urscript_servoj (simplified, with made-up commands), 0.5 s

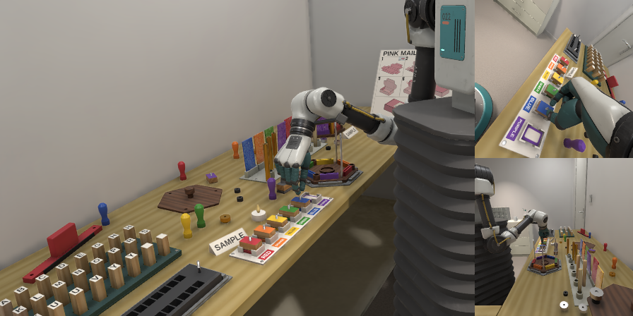R joints -4 8 126 32 -91 -33, 371 -181 61, -1 0 -100, 70 71 -1, 2, tips 15 33 122, 16 56 123, 6 44 65, -10 41 58, -22 40 53. Torso joints 384. Base. Camera 689 934 546, -14 -94 -32, -98 18 -10
servoj([-0.0637, 0.1418, 2.1978, 0.5547, -1.5912, -0.5815])
rq_move(249)
set_thumb([0.015, 0.033, 0.122])
set_index([0.016, 0.056, 0.123])
set_middle([0.006, 0.044, 0.065])
set_ring([-0.010, 0.041, 0.058])
set_little([-0.022, 0.040, 0.053])
set_torso([0.384])
set_base([0.000, 0.000, 0.0000])

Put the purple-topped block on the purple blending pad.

servoj([-0.0577, 0.1558, 2.1983, 0.5662, -1.5935, -0.5718])
rq_move(220)
set_thumb([0.015, 0.024, 0.124])
set_index([0.015, 0.069, 0.125])
set_middle([0.007, 0.042, 0.072])
set_ring([-0.009, 0.040, 0.064])
set_little([-0.022, 0.040, 0.057])
set_base([0.000, 0.000, -0.0002])
